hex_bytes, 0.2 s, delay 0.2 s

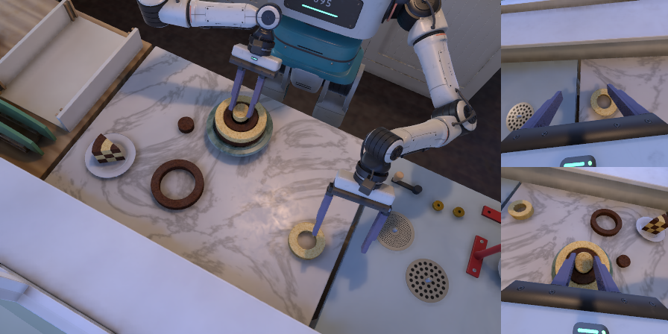R 14 916 607, -25 79 -56, -91 0 42, 44. L 258 901 234, -20 80 -56, -94 0 34, 111. Base. Camera 1914, 4 91 42, 100 -4 0

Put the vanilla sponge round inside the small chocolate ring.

7C580183B800800800A9380080080080080080021D800800800
